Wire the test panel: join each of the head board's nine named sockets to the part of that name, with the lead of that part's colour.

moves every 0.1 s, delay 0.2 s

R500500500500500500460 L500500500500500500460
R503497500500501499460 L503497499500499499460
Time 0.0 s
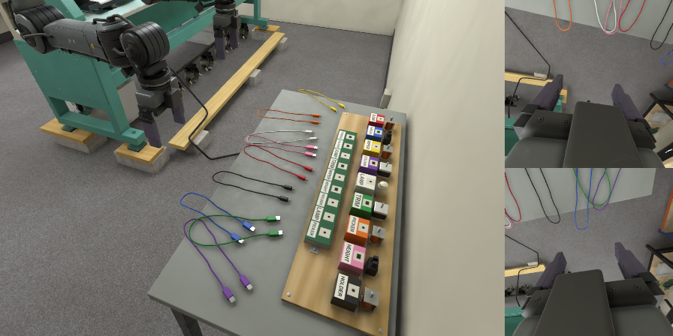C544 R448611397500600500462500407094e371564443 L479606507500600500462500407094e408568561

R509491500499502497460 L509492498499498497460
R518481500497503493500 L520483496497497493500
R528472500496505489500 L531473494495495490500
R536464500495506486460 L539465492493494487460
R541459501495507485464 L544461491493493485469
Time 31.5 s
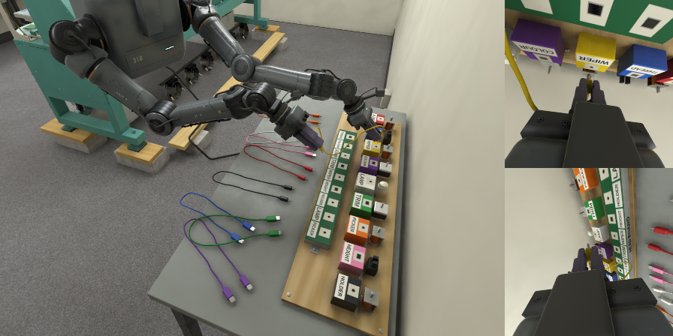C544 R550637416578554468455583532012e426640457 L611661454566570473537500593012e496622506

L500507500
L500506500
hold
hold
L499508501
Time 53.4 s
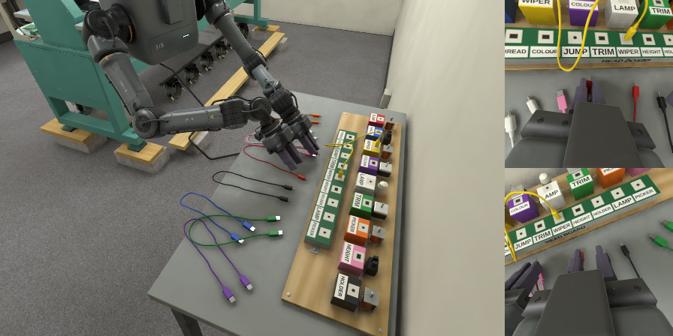C544 R539663425558571460443500418027e420639450 L559673455559571460443500418012e505645564

R509506497500499500500 L501500501
R506504497
hold
hold
hold
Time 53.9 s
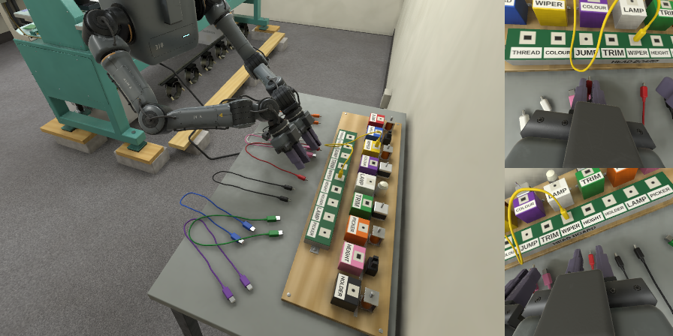C544 R544665426558571460443500418027e423637451 L560673457559571460444500417012e506645566

hold
hold
R500506500
R500513500
R500521500e497500497
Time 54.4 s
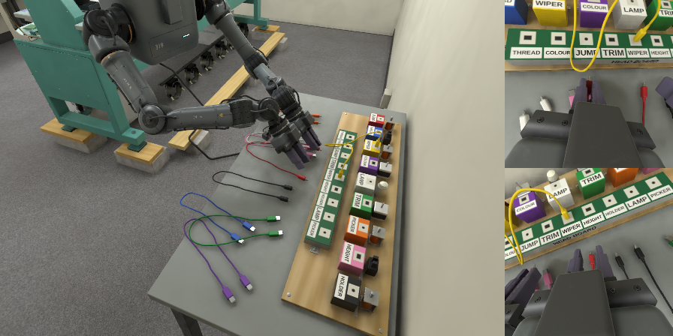C544 R544666426558571460444500417027e423637451 L560673457559570460444500417012e506645566

R500526500
R500524500
R500520500
R500513500
R500507500500500500473
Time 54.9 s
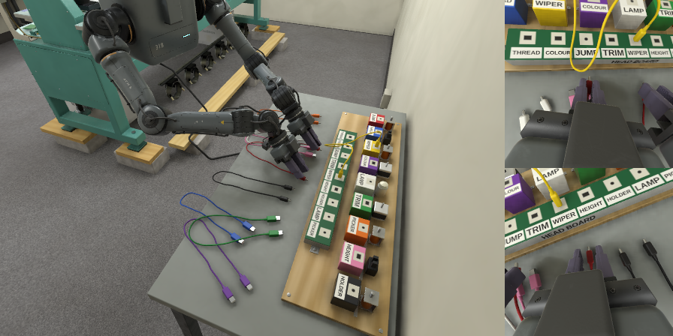C544 R544678426558571460443500418027e422638451 L560673457559571460443500417012e506645566

R500503500
hold
hold
hold
hold
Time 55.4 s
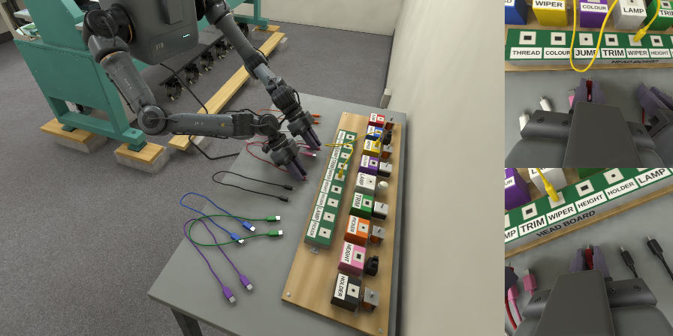C544 R544680426558571460443500418012e422639451 L560673457559570460443500417012e506645566

hold
R500497500 L500498500
R499490500 L500496500
R499477499501502498500 L500490501498499500500
R499467497502505495500 L501483504495496501500
R497457496505510490500 L502472509490492502500
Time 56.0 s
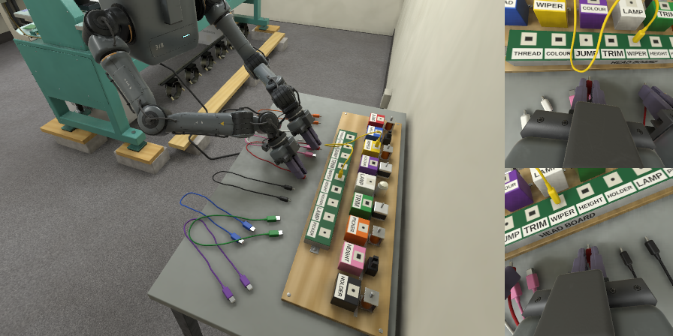C544 R543675426559570460442501418012e422639450 L560670457559570459444499417012e506645566

R494450494508515485500 L502461513484488503500
R488448494512520480500e488507498 L503455516478484505500
R483450495516524476500 L503452517473482507500
R478455497519525473500 L502455517470480510500
R474461500521524473500 L502459517468479512500
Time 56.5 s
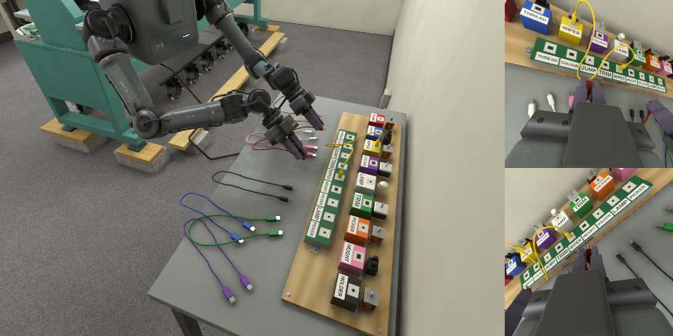C544 R538648423565559452426537444012e416642450 L561649464564560452467464412012e505649573

R472466502521522474500 L502465515469480513500
R475471502519519476500 L502470512472483513500
R482479501514514482500 L501478508479488510500e497503501
R489487501508509489500 L501487505487493506500e500501502
R496494501504504495500 L502494503494496502500e499501501
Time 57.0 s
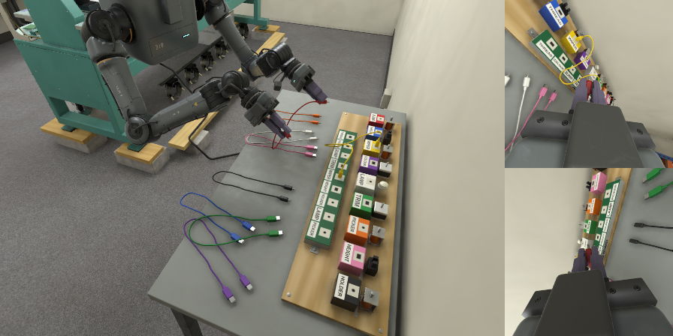C544 R524630423570547446441580493012e407649452 L562631472569547445508420440012e502652575

Le499500500
hold
R500501500
hold
hold
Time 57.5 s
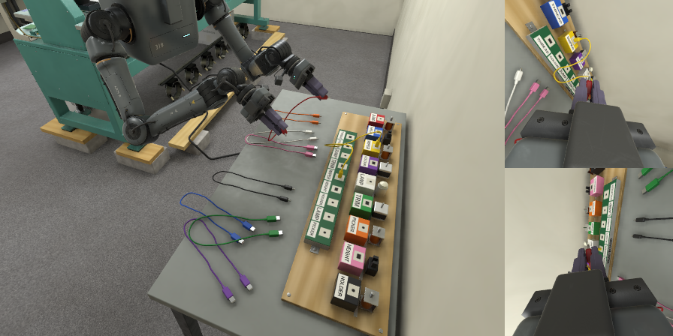C544 R523629424570546445444583498012e407649452 L562629473570546445511417445012e502652575

hold
hold
hold
hold
hold
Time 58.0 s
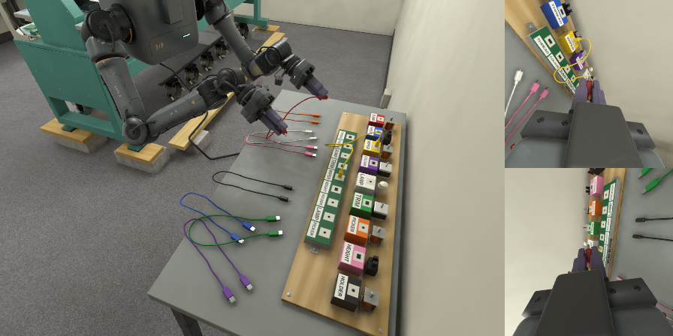C544 R523629424570546445444583498012e406649452 L562629473570546445511417445012e502652575

hold
hold
hold
hold
hold
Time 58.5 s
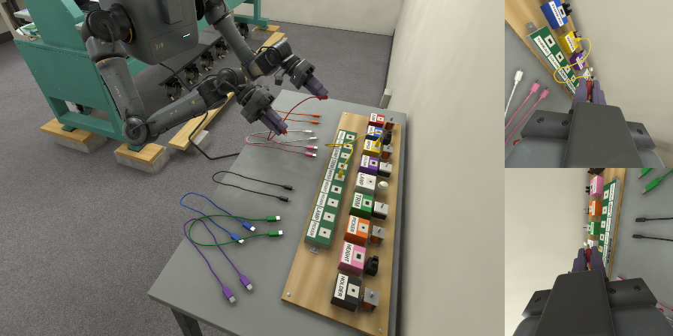C544 R523629424570546445444583498012e406649452 L562629473570546445511417445012e502652575

hold
hold
hold
hold
hold
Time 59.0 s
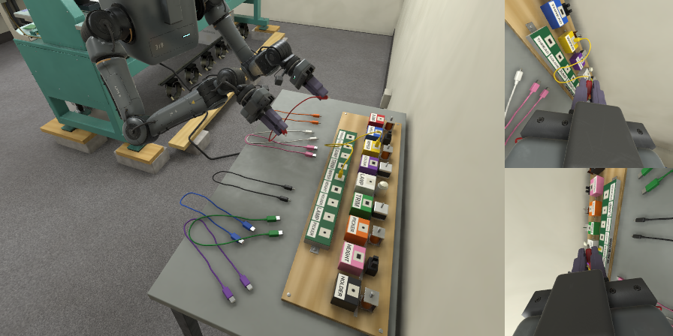C544 R523629424570546445444583498012e407649452 L562629473570546445511417445012e502652575

hold
R504501503501500499500 L506501502497497503500
R509501506502500499500 L513503505493493508500
R516502511504500498500 L523506509487488514500
R522503516506499497500 L533509512482482519500
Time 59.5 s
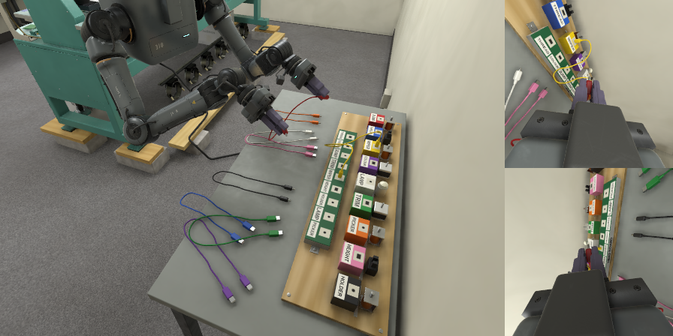C544 R525630425570546446445583499012e408649453 L565630474570547446519415450012e500652573

R527505520508499497500e521499515 L540511515478477522500
R530506521509499496500 L544511517476473523500
R531506521508499496500 L546511517475472523500e499486472
R530505522508499497500 L546511517475471523500
R530505522509499497500 L546511518475470522500
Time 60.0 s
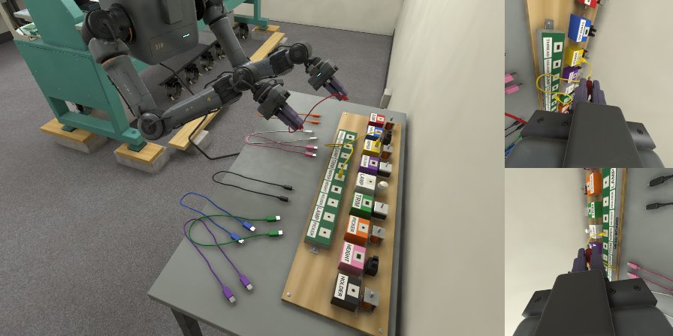C544 R540632435574549454450586511012e420648461 L587636482570556456564423505012e493650558

R530506522509499497500 L545511517475470521500
R530506522509500498500 L545511518476469520500
R530505521509500498500 L544511518476468519500
R528505520508499498500 L543511516477470517500e524463487
R524504518507499498500 L540513515480473515500e526464494
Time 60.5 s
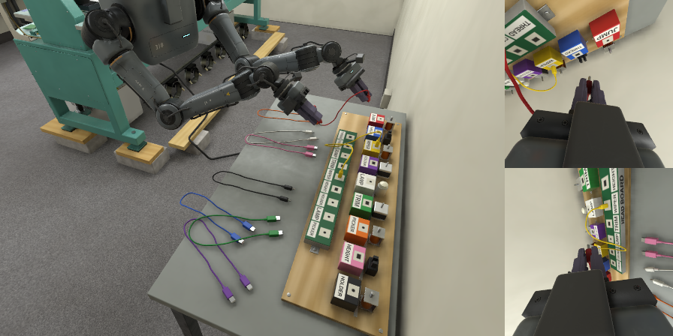C544 R557636448577553463454585525012e433644474 L612643492568566467563471572012e499634543

R516503513505500499500 L533517514486480511500
R510503508503500500500 L526521510491487506500
R504501503 L517521506495493502500
L510519505
R499500500 L505512503
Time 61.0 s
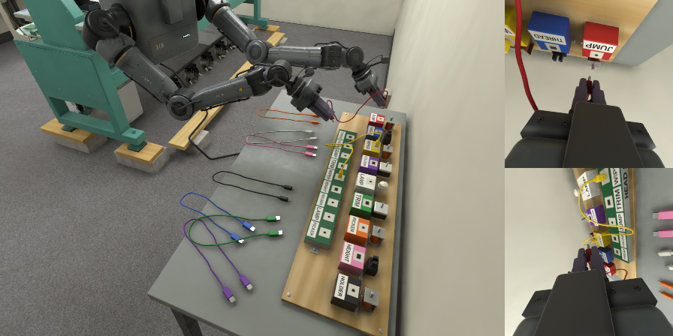C544 R565637454578554468455583532012e439640480 L628654497565571473538500592012e510620543

L502506501
L502502501
hold
L500500500
hold
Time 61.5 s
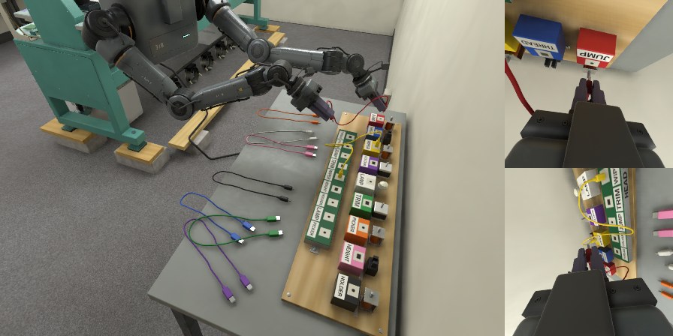C544 R565637454578554468455583532012e439640480 L629658498566570473538500593012e510620544

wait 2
L500503500
L500507500
L499512501
L499514501
L499513500
L500510500
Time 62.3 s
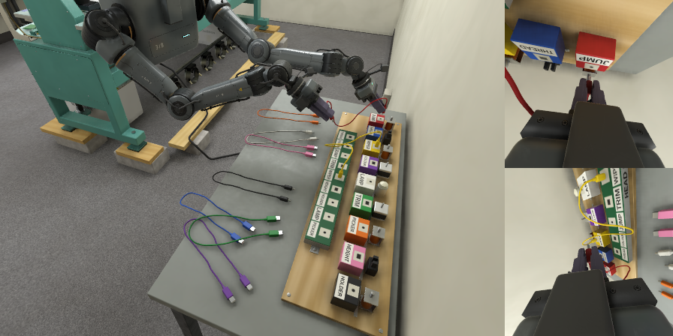C544 R565637454578554468455583532012e439641479 L629661498566570473538500593012e510622544

L500507501
L500505501
hold
L499503500
hold
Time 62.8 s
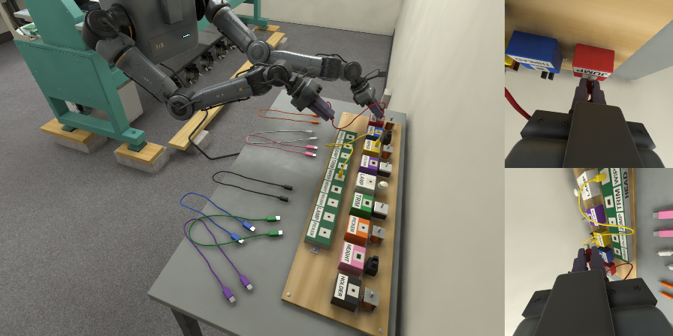C544 R565637454578554468455583532012e439640479 L629665498566570473538500593012e510623545

hold
L499506500501500501500
L498510501501500502500
L496515502501500503500
L495522502501500504500
L494524503502499504500
L493525503502499505500
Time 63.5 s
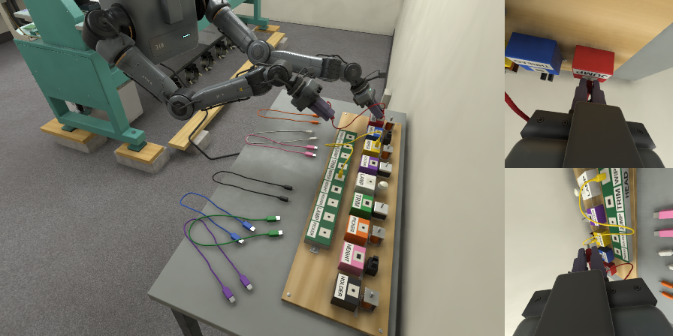C544 R566637454578554468455584532012e439640479 L629667498566570473538500593012e510623545

L493525503502500505500
hold
hold
L494519502502500504500
L496512502501500503500
L498504501501500502500
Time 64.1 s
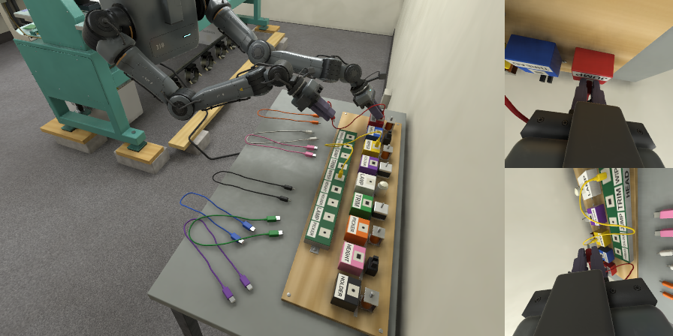C544 R566637454578554468455584532012e439641480 L629667498566570473538500593012e510623545

L499498501500500501500
L499497500500500500500
hold
hold
L499497501500500500521
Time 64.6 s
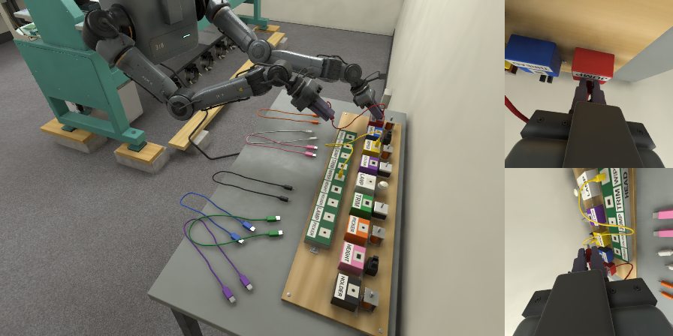C544 R565637454578554468455583532012e439641479 L629667498566570473538500593012e511622545

Le500503501
L499498500
hold
hold
hold
hold
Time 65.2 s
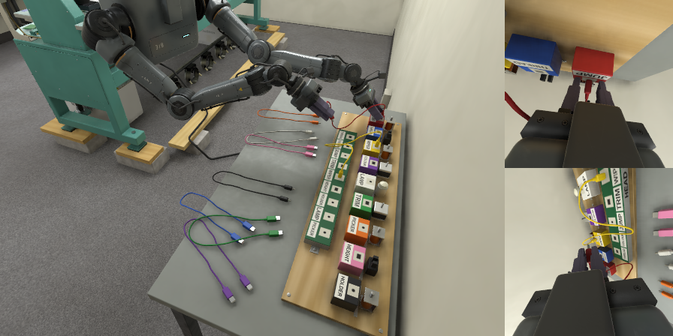C544 R565637454578554468455583532012e439640480 L629667498566570473538500593033e510622545

hold
L501501501
hold
L499500500
L496497501
L492493503
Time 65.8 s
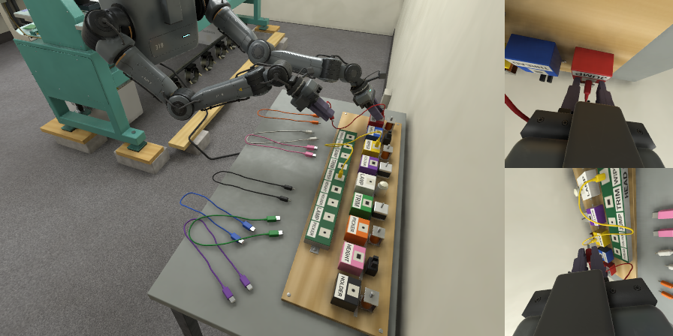C544 R565637454578554468455583532012e439641479 L629667498566570473537500593033e510623545

L484485505501502499500
L475479505503505498500
R499500499501501500500 L465475502508512493500e470532500
R498501499502503500500 L457473498513520488500e466539508
R494502498503507501500 L449473492519528483500e464542516
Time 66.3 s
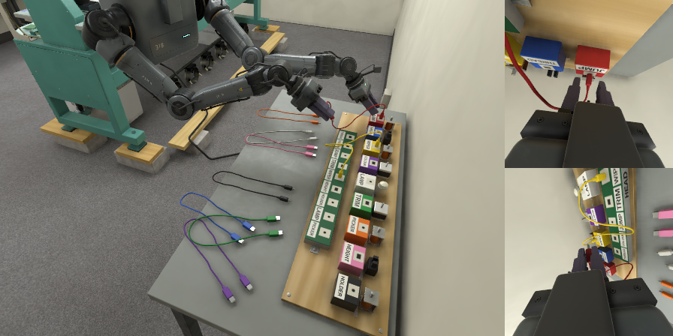C544 R565637454578554468455583532012e439640480 L620658500566569472543495590033e499634543

R490503496505511502500 L444473488523533478500e466542524
R486504493508515502500 L441473485524535475500e469539531
R483504492510519502500 L441473485524534473500e474533535
R483504492510520502500 L446476487523531474500e481526535
R483505492510520501500 L452479488520527476500e488520532
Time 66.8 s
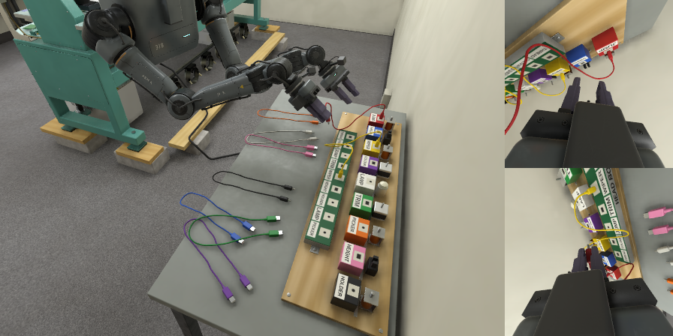C544 R560639451569560460461578549012e440638477 L590643495571556457571444544033e482655557

R484504493510519501500 L465484490514519482500e493513523
R486503494509517501500 L478490494509512488500
R490502495506513500500 L490495497
R494502496503508500500
R497501499 L500500499500501500500
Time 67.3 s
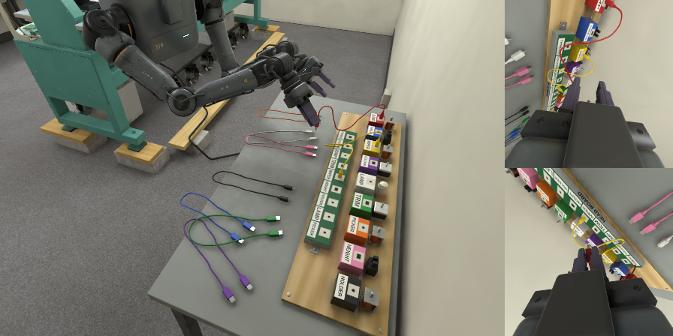C544 R551641447552569450482566573012e442633473 L570634490570546445554416499033e478662569

R499500500501501500500
hold
hold
hold
B500500501
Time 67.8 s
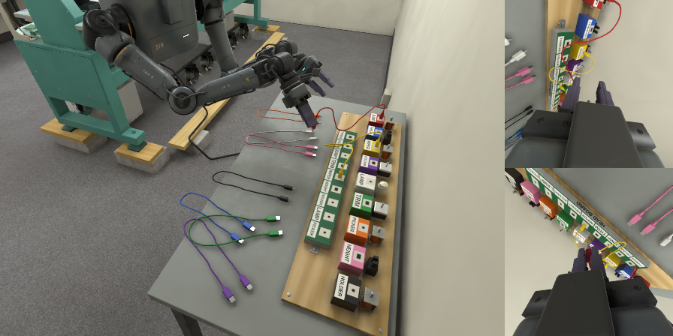C544 R550641447549570449486564575012e443633473 L570634490570545445554416499033e478662568

B500496508
B500489520
B500482534
B501476546
B502470557
B502466565
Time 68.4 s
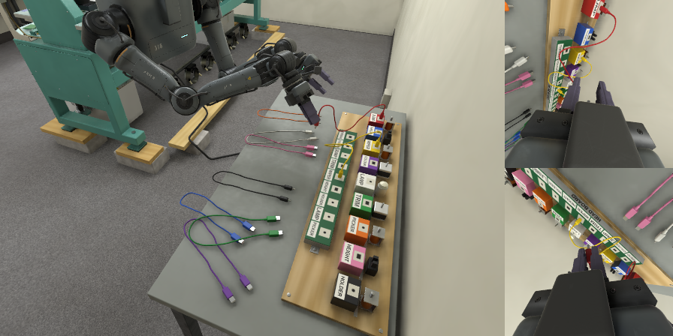C544 R555641454553570453480564574012e446633471 L571634498574545450554416503033e472662569

B502464569
B502463571
B502464570
B502466565
B501470558
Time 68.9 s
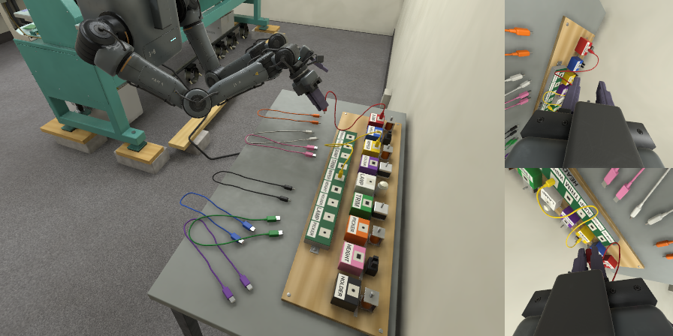C544 R565641478563571468462564566012e457633467 L570634526584546471551416517033e455662568

B501475549
B501481537
B500487524
B500495510
hold
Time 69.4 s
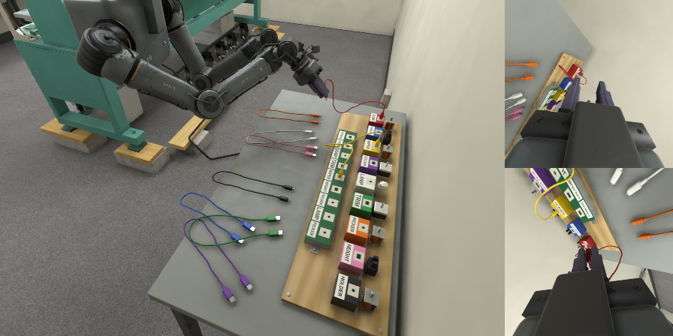C544 R569641498568570481450564558012e464633466 L565634545588545487547416526033e445662565

hold
hold
hold
hold
hold
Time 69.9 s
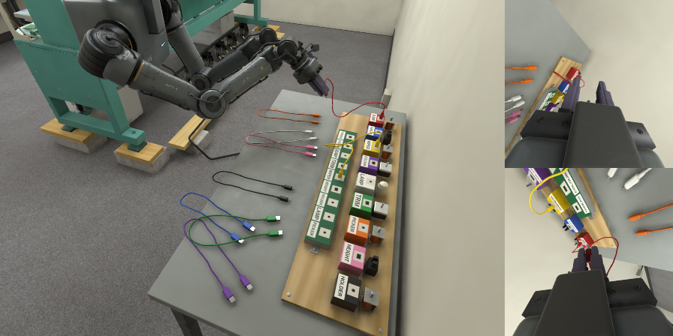C544 R569641499569570482449564557012e464633466 L564634546588545488547416527033e445662566

R500500499
R502501493503504499500 L500500500504502499500
R504503485507509498500 L500500500509505499500
R507505473513515496500 L500500500516508498500
R510507462518521494500 L500500500522511497500
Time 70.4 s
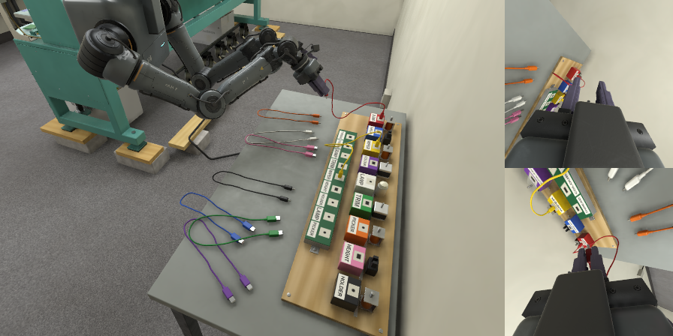C544 R570641496568570481452563562012e463633466 L564634546588545488547414522033e445662567

R511509453522526493500 L500500500526514496500
R512510449524529492500 L500500500529515496500
R513510446524530492500e499500503 L500500500531516496500
R514510448524530492500e502497502 L500499500531516496500
R513512452521526492500e502497502 L500499500530516496500
